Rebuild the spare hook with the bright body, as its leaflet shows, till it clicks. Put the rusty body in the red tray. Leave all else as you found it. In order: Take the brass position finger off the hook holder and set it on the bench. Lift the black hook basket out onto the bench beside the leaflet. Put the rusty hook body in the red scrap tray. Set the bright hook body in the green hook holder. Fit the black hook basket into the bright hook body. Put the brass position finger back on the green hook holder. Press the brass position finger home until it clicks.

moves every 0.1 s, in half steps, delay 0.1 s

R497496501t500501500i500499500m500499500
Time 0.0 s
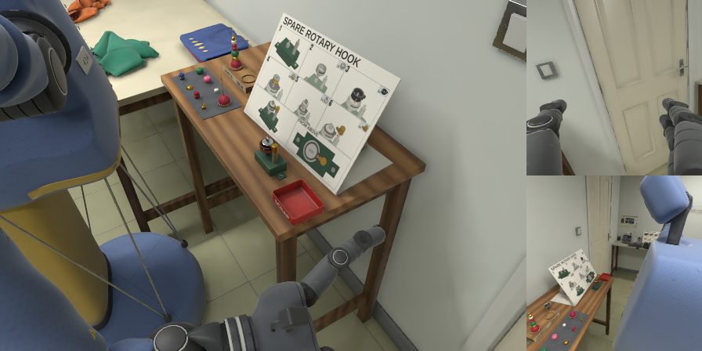C545 R536619310597507525522531407153t500408677i515590678m485590678e423509302

R494498503503504504500t500509500i500491500m500491500e488500496
R487500507506512510500t500512500i500488500m500488500e466488500
R477504513513520518500t500511499i500489499m500489499e466466518
R471506517517528527500t500508499i500490499m500490499
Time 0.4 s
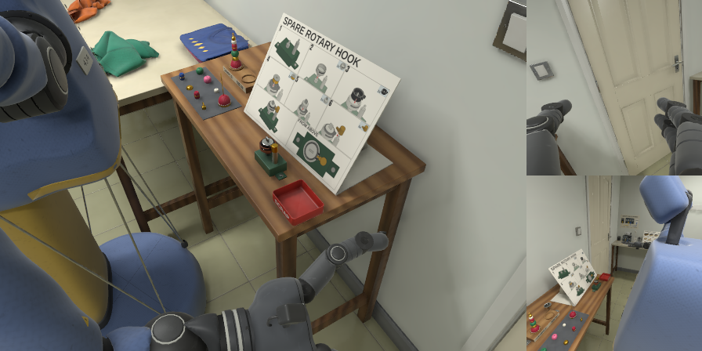C545 R535620311597511520515535407138t500419677i515579679m485579679e420507303

R470508518522532532500t500506500i500489500m500489500
R470508518523534534500t500506500i500488500m500488500
R471510517521532533500t500506500i500488500m500488500e520416596
R474510516520530531500t500507500i500488500m500488500e493428582
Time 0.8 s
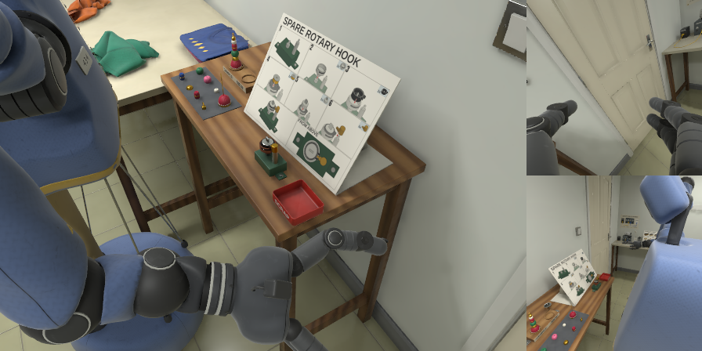C545 R528623314595532501484549414116t500427677i515566678m485566678e419491317

R476510512518528530500t500508500i500488500m500488500e446450548
R475506509514524525500t500509500i500495500m500495500e408474513
R477500509511520522500t500509500i500495500m500495500e402494489
R480502508512518520500t500509500i500496500m500496500e422502486
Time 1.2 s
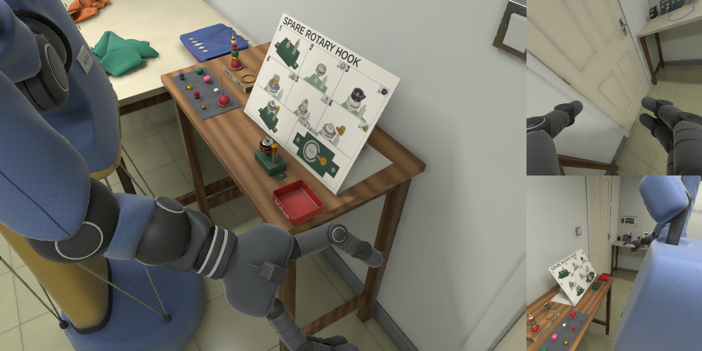C545 R523626316586549488460553426095t500437677i515554678m485554678e407481326

R484504510513520523500t500509500e440504489
R482508513516524526500t500505500i500494500m500494500e455504495
R478508516518528530500t500501500i500499500m500499500e475500500
R475510514519532533500t500505500i500497500m500497500e502496505
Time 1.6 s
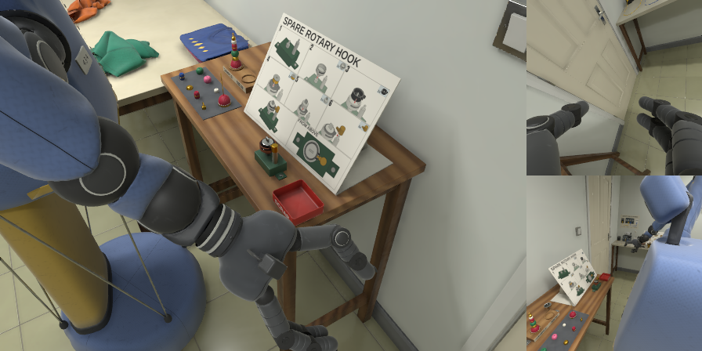C545 R520629317575564482441553439081t500446677i515549678m485549678e392482323

R472510515520534535500t500502500i500502500m500502500e522492509
R472512515522534536500e533496506
R475512514522534536500e534508491
R475514514524534537500e534526470
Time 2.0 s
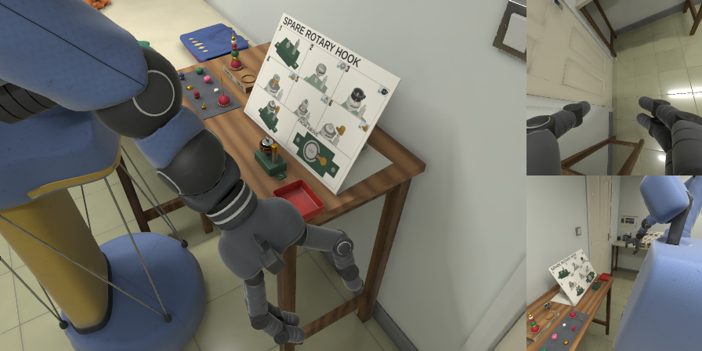C545 R513632319552582477417543464079t500448677i515550678m485550678e392481325

R475514514523534534500e533538454
R478512511517528527500e529544449
R484510510512518520500e523540456
R492504507507508513500e517526473
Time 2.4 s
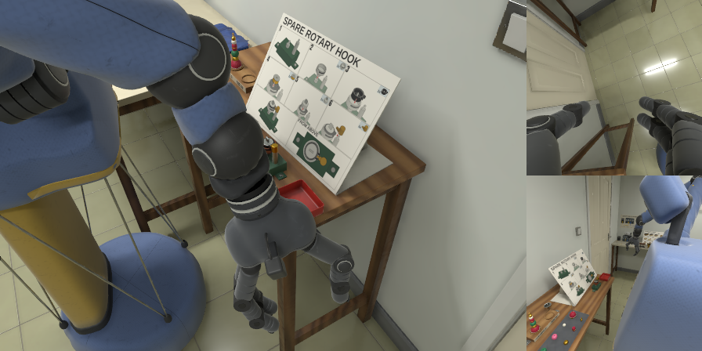C545 R508635321529594480404527489080t500448677i515551678m485551678e397487317

Re512512486
hold
R496498503500500500500
B500500501
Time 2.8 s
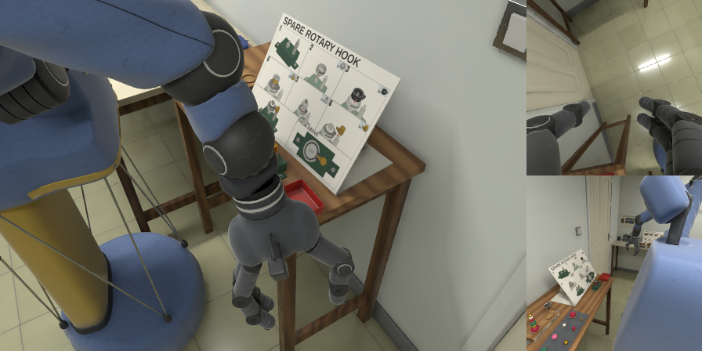C545 R508635322525595482403523491080t500448677i515551678m485551678e399490314

B496499506
B490498514
B484497524
R495496502 B478496534
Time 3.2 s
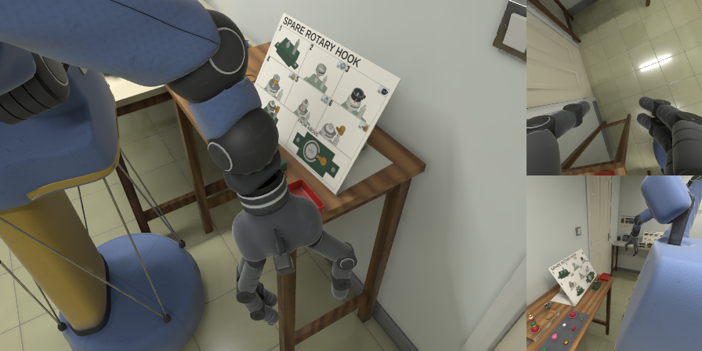C545 R509635325525595483403524489080t500448677i515551678m485551678e399490314

B472495544
B466493552
B461492559
B456491567
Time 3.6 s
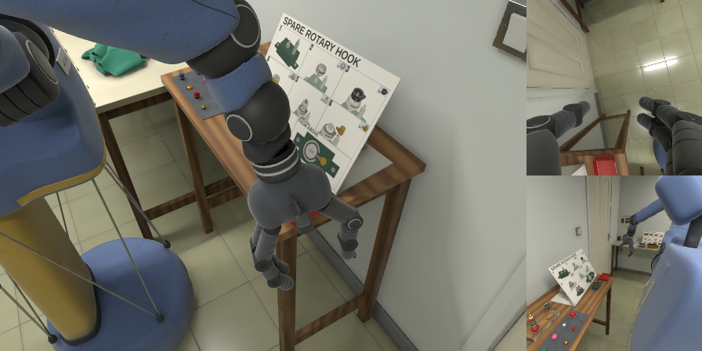C545 R515635341527595486406523476080t500448677i515551678m485551678e407490315

B453490572
B450488577
B449488580
B447488582
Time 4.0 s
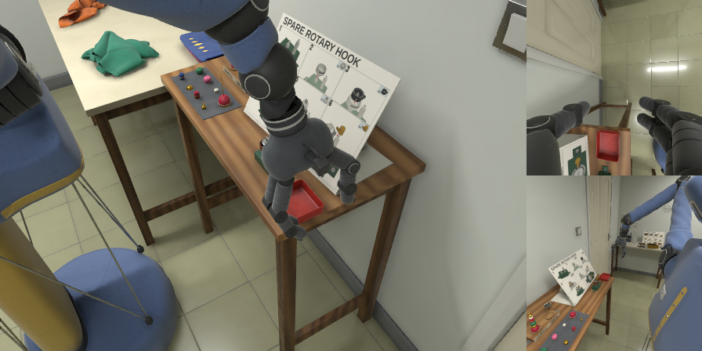C545 R519635367530595492413523456080t500448677i515551678m485551678e419490319

B446487583
B446487583
B448488581
B450489577
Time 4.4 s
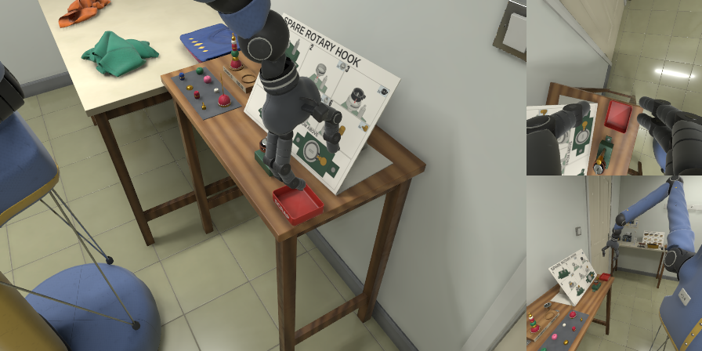C545 R517635397531595500427523436080t500448677i515551678m485551678e432490326

B452489573
B456490568
B461492561
B465493554
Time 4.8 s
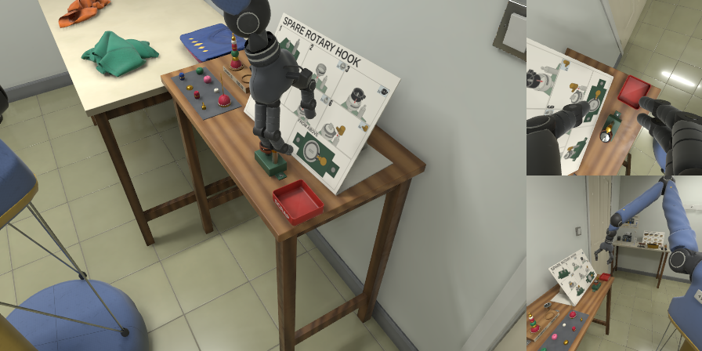C545 R510635422530595506442523422080t500448677i515551678m485551678e442490335

B470494545
B476495537
B482496527
B489498517
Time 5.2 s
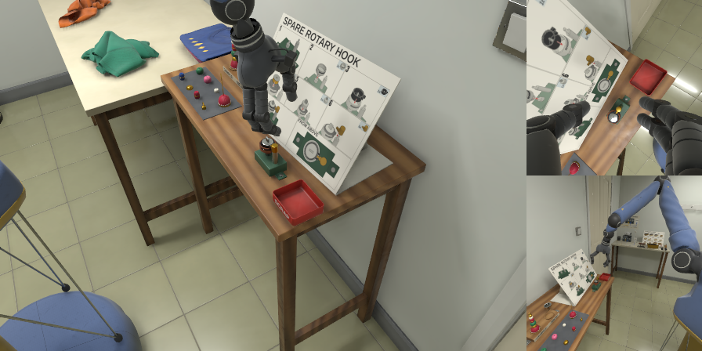C545 R503635435529595510452524416080t500448677i515551678m485551678e447490342

hold
hold
hold
hold
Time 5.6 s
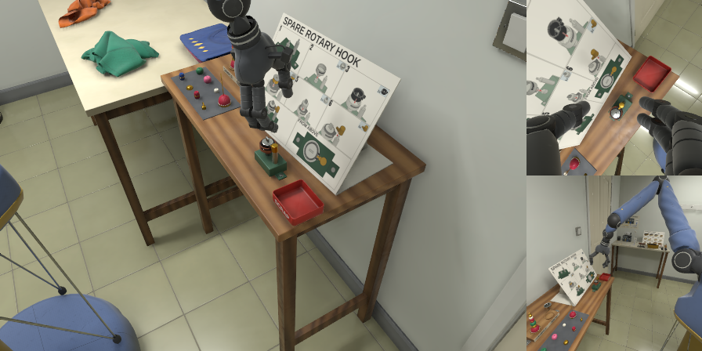C545 R502635438529595510454524415080t500448677i515551678m485551678e448490343

hold
Re512516490
R496496500e520524483
R496498503e524530481
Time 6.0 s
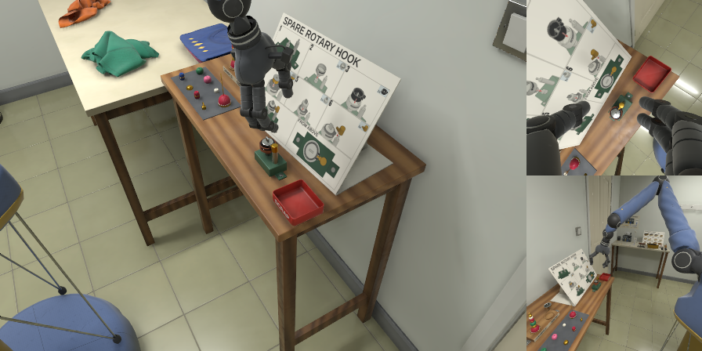C545 R502635438529595511454524415080t500448677i515551678m485551678e448491342

Re524530483
R496498503e524532483
R495496504e524530483
R495498504e525532486
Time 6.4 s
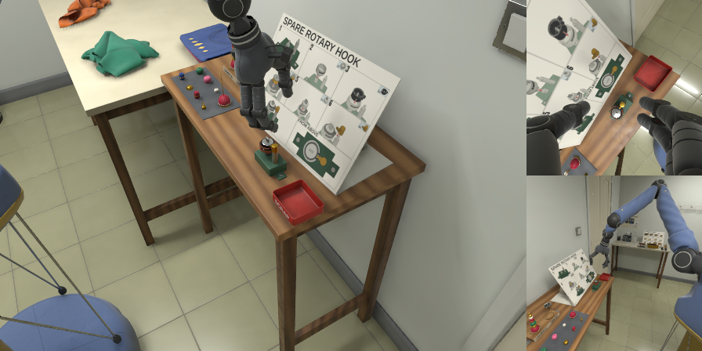C545 R502635439529595511454524415080t500448677i515551678m485551678e452496338

R497498505e524530488
R497498505500500500500e519522494
R496498507e513512500
R495498506e509506505
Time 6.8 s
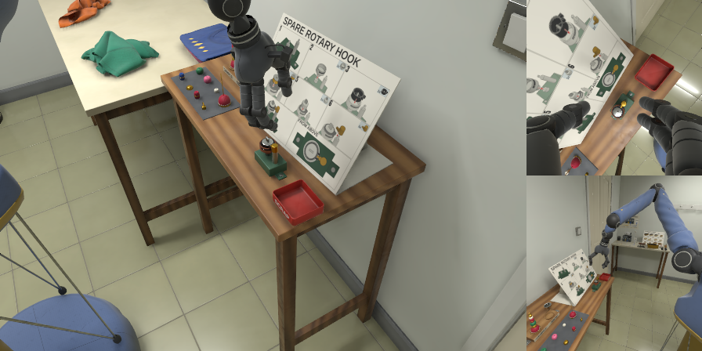C545 R502636440529595511454524415080t500448677i515551678m485551678e456501336

R495496506502500501500e507506504
R496496507e508506502
R497498505e510506503
R496498503e509510505
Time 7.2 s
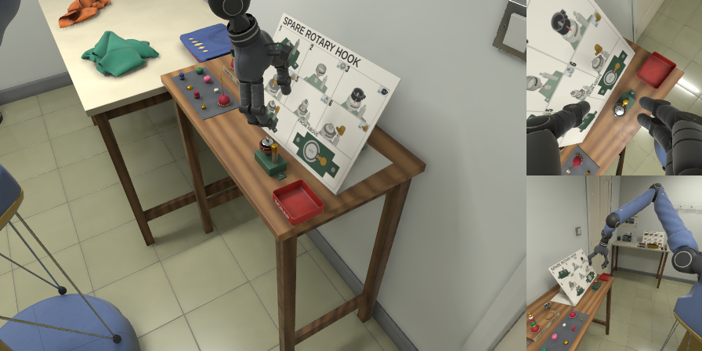C545 R501636442528595511454524415080t500448677i515551678m485551678e457501337

R496498503
R496496503
R496496503
hold
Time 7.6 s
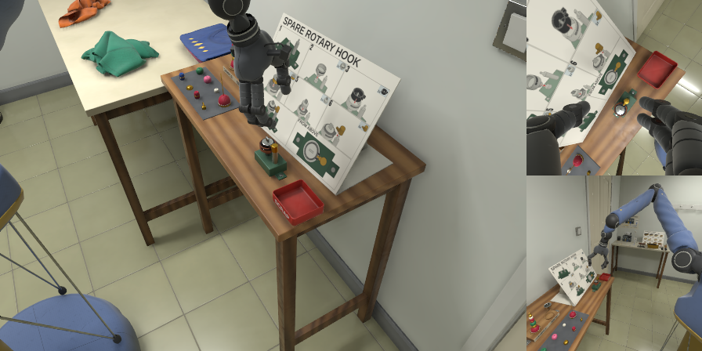C545 R501636442528595512454524415080t500448677i515551678m485551678e458501338

R496498503
hold
hold
hold
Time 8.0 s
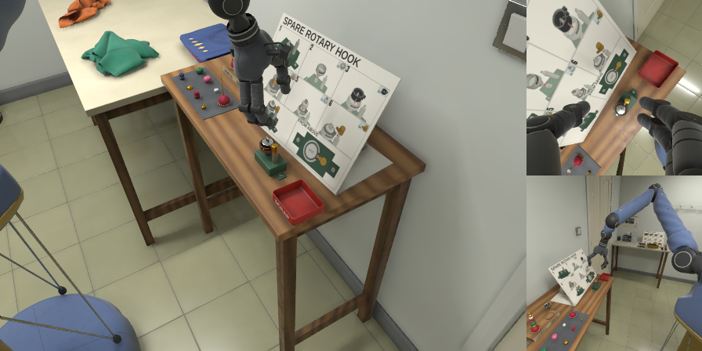C545 R501636443528595512454524415080t500448677i515551678m485551678e458502338

hold
R496496498
R495494497
hold
R494494499
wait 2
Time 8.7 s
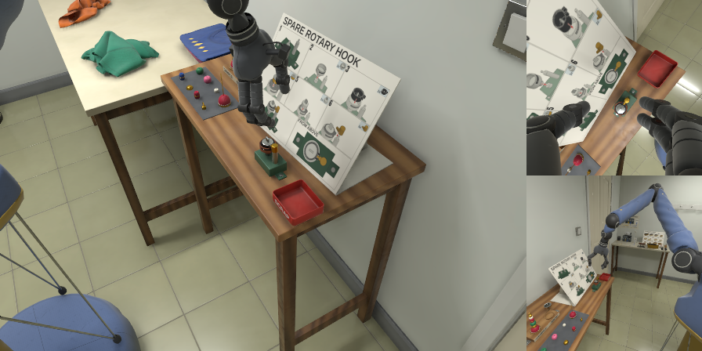C545 R500636443528595512454524415080t500448677i515551678m485551678e458501338

R498502499499500502500t500502500i500498500m500498500
R499508497497500505500t500510500i500490500m500490500
R499514497496500507500t500512500i500488500m500488500
R498522499497500510500t500512500i500488500m500488500
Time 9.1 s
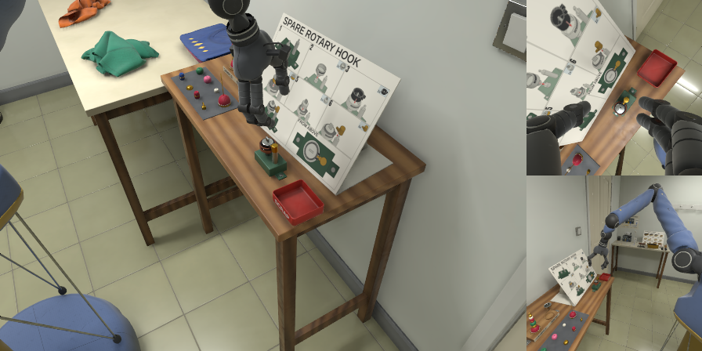C545 R500637443527596511453522415074t500451677i515548678m485548678e458502339

R498530499495500513500t500512500i500488500m500488500
R499534497493498514500t500512500i500488500m500488500
R501538498492498516500t500513500i500488500m500488500
R499542497493498517500t500511500i500488500m500488500
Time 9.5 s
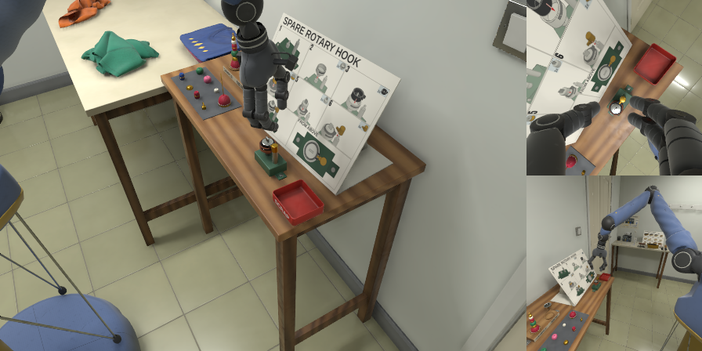C545 R501643442518598507452515414043t500467677i515532678m485532678e463505343

R499540497493500517500t500507498i500494499m500494499
R499538497492500516500t500503500i500497500m500497500
R499532497493498514500t500506498i500496499m500496499
R499526497494498511500t500514495i500489497m500489497
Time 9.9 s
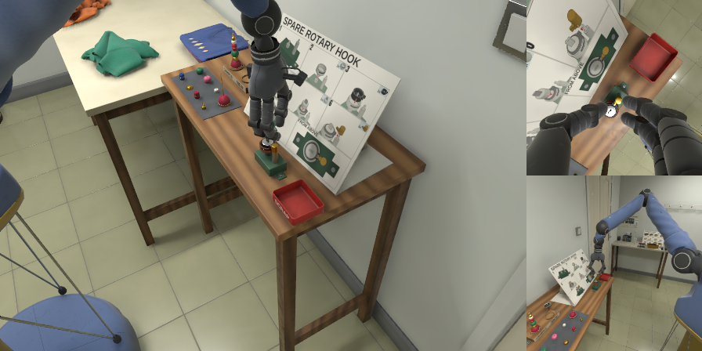C545 R501652442505600501451504413022t500478676i515522678m485522678e470510349

R499516497496500507500t500502500i500498500m500498500
R498508499498500504500t500495502
R498504499499500502500
Ri500502501m500502501
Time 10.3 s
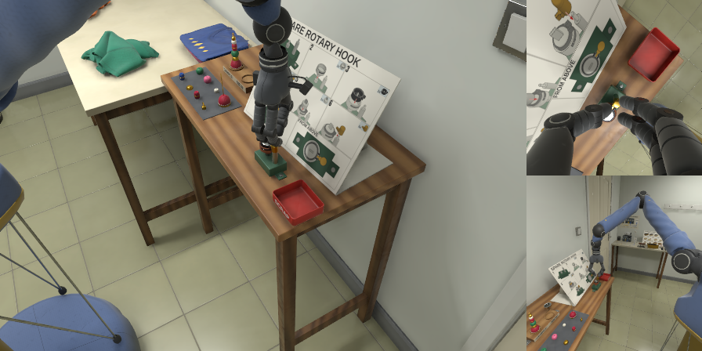C545 R501657442499600498452498412013t500483675i515518677m485518677e474513352

hold
hold
R496506500
R494514499
R494520499e512514506
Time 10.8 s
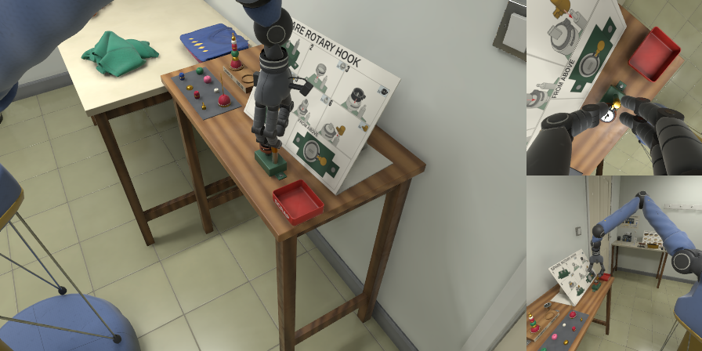C545 R501658442499600498452497412019t500479676i515520678m485520678e474514353

R496520500e512514506
R496518498e512516506
R496514498
R496508498
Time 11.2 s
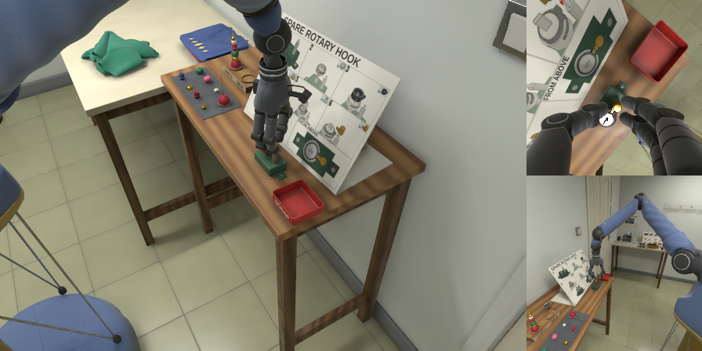C545 R500663442499600498452497412019t500479676i515520678m485520678e476516354

hold
hold
R498496499
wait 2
Rt500504500i500495500m500495500
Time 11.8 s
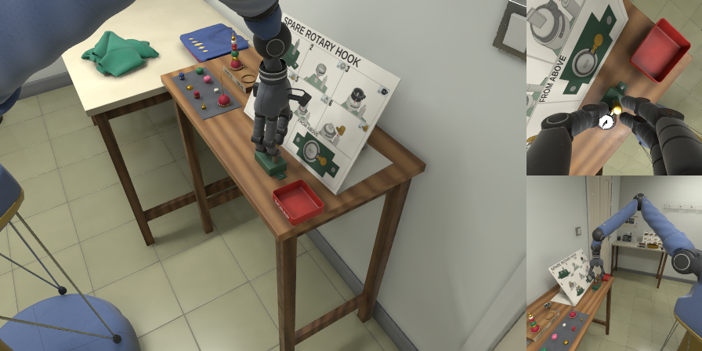C545 R500664442499600498452497412019t500479676i515520678m485520678e477517354

hold
Rt500504500i500495500m500495500
Rt500504500i500495500m500495500
Rt500504501i500499500m500495500
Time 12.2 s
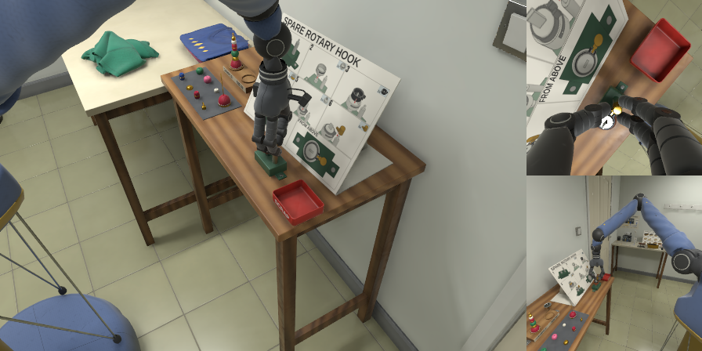C545 R500664442499600498452497412010t500483676i515516678m485515678e477517354

Rt500504501m500495500
Rt500505500m500495500
Rt500503499i500496499m500498499
Rt500507496i500492497m500494497
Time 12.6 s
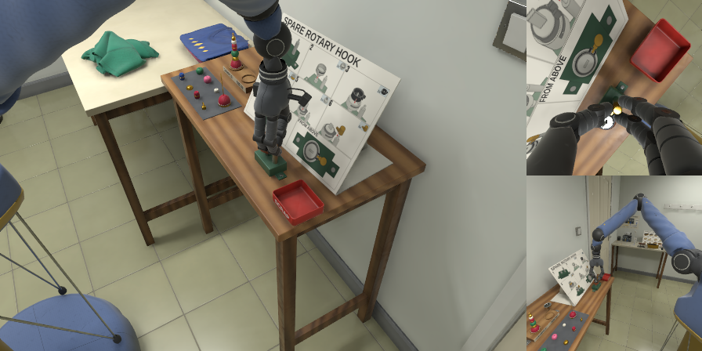C545 R500664442499600498452497412005t500487677i515516679m485511679e477517354

Rt500508495i500490496m500493496
Rt500508496i500492497
Rt500508497i500492498m500494498
hold
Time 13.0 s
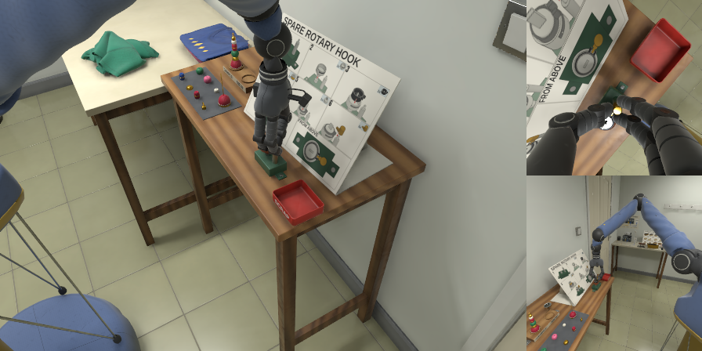C545 R500664442499600498452497412002t500487676i515513678m485510677e477517354

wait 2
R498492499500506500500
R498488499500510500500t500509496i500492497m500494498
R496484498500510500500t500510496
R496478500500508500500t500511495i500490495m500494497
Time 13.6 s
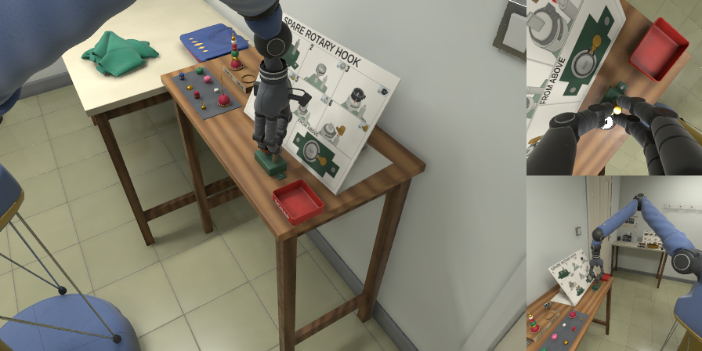C545 R500664442499600498449497414001t500488676i515513679m485508677e477517354

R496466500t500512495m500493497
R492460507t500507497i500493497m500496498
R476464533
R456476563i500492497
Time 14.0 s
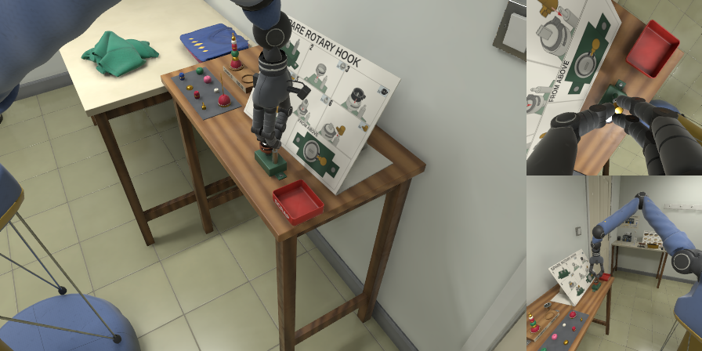C545 R500658442499600498446497416000t500490676i515513678m485507677e474514353

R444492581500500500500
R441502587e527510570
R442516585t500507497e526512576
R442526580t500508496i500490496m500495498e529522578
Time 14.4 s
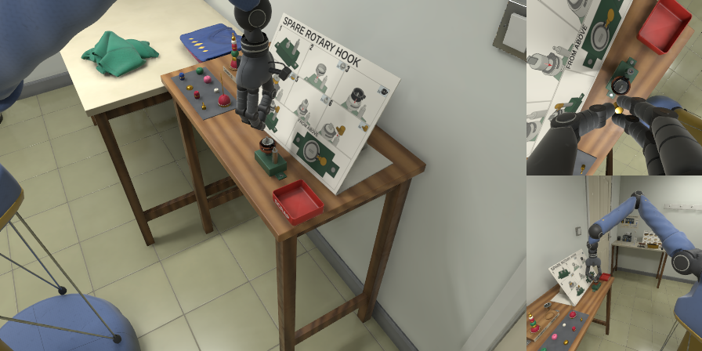C545 R489656458499600497446497416000t500490676i515513678m485507677e478515365

R446536573502502501500t500510496i500489496m500494498e536544569
R451542567
R458554559
R465562550502502501500i500488495m500494497
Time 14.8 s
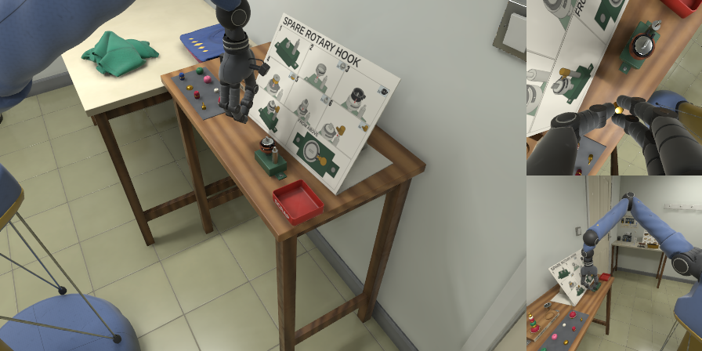C545 R478664473499600497445497417000t500490675i515513678m485506677e483520382

R475558530
R489544512
R497526501504500500500
hold
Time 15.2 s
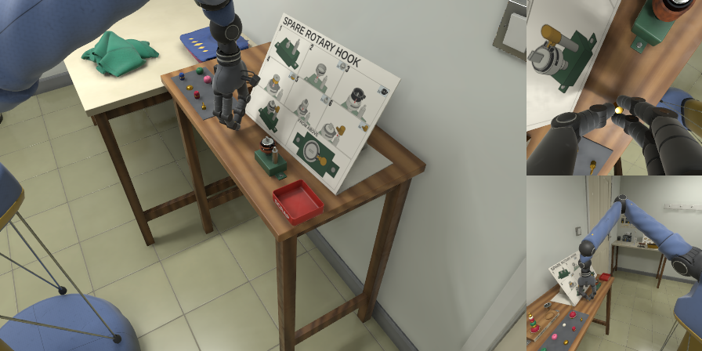C545 R473676481498600496444496417000t500490676i515513678m485506677e486525395

Rt500506498i500491497m500497499
hold
Rt500506497
R498500499
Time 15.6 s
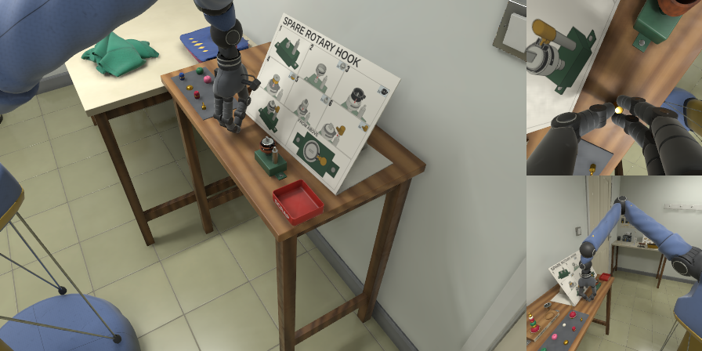C545 R473677481498600498444497417000t500490676i515513678m485506677e487526395

R498506499
R496510498
R496510498
R498508499
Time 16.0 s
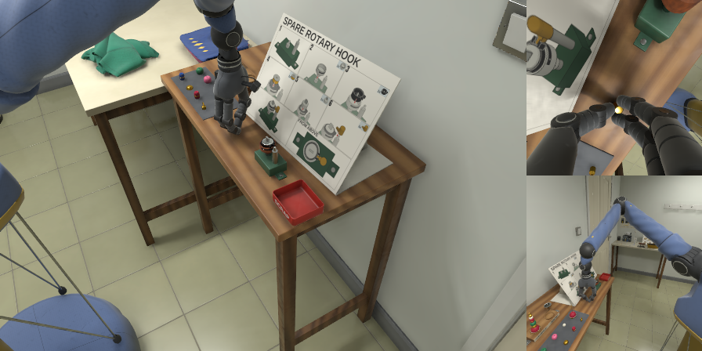C545 R473679481498600498444497417000t500490676i515513679m485506677e487527395

R498508499
R498508499t500507497i500491496
Rt500509496i500490496m500496498
Rt500510496m500495498
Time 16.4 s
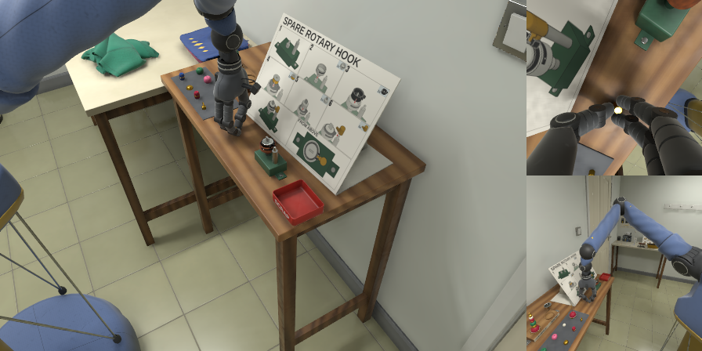C545 R473680481498600498444497417000t500489676i515512678m485506677e487528396

Rt500511495i500490496
Rt500507497i500495498m500499500
Rt500495499i500504500m500500499
Rm500499500
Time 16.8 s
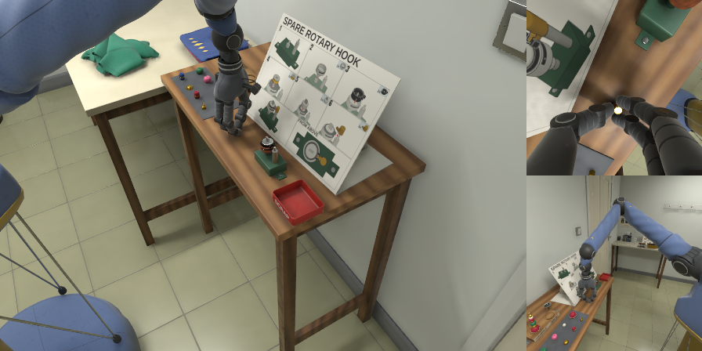C545 R473680481498600498444497417000t500489676i515513678m485506677e487528396

R496504498t500495499i500504499
Rt500495499i500504499m500500501
Rt500494500i500504499m500502502
Rt500491501i500504499m500504502
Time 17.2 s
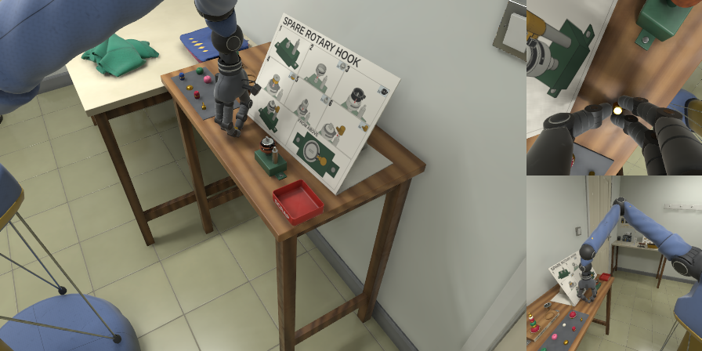C545 R473681481498600498444497417004t500484673i515516676m485505676e488528396

Rt500489503i500505500m500505503
hold
Rt500500502i500509502m500502500
Rt500503503i500509502m500502500
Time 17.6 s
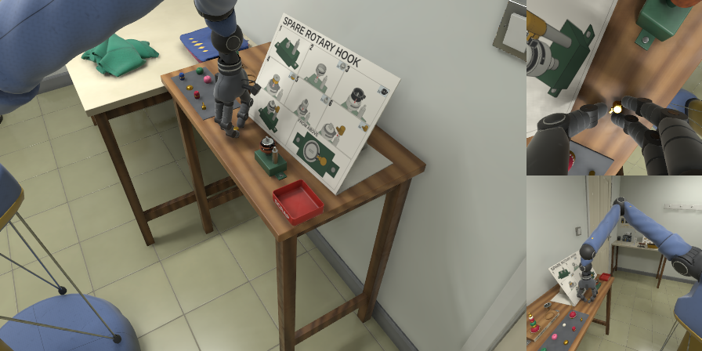C545 R473681481498600498444498417014t500477675i515521676m485506677e488528396

Ri500508501m500503499
Rt500504502i500507501m500501500
Rt500500501i500503501m500503501
R496504495t500493500i500494501m500516502
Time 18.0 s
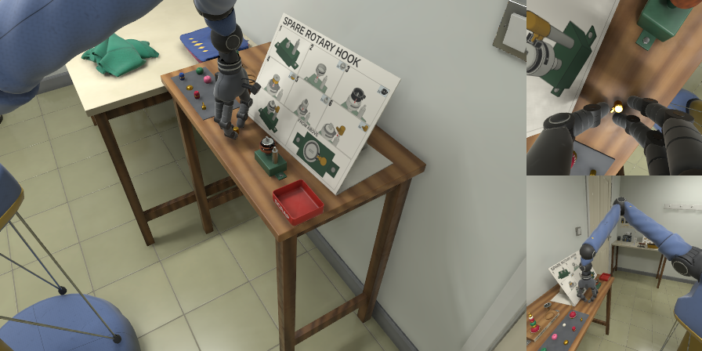C545 R473680481499600499444499417017t500480677i515531678m485508677e487528396

R496502495t500492499i500492500
R496500495t500492500
R498498499t500493500i500496500m500505500
R498490499i500497500
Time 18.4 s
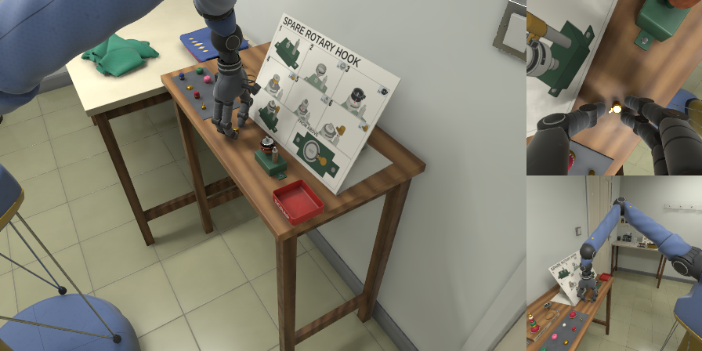C545 R473681481499600498444498417027t500474676i515525678m485523678e487528396

R496478498i500499500
R488462494t500501501
R474452484t500503501i500501500
R468456479t500504500
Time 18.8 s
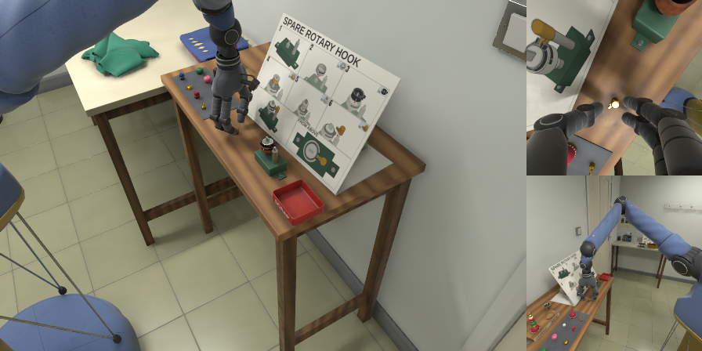C545 R472675480498600498444498417030t500471677i515523678m485524678e487526394

R470470480
R480484487
hold
R496496500
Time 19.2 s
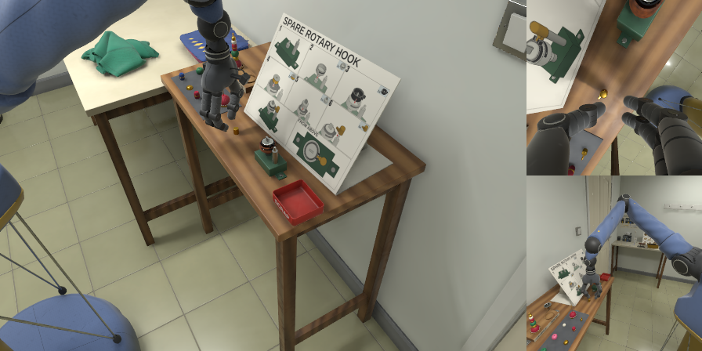C545 R467670477499600498444498417028t500474676i515524678m485524678e485523389

hold
R496496498
Rt500496502i500504501m500504501
Rt500480506i500521505m500521505
Rt500460506i500545505m500545505
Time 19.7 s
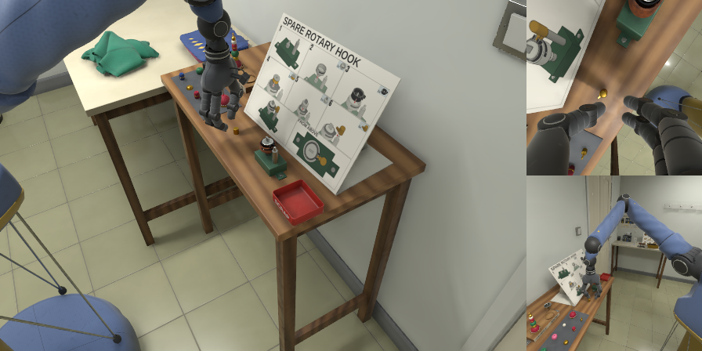C545 R467670477498600498444497417029t500474677i515525678m485525678e485522389

Rt500446499i500551500m500551500
Rt500455495i500544495m500544495
Rt500474494i500526494m500526494
Rt500489496
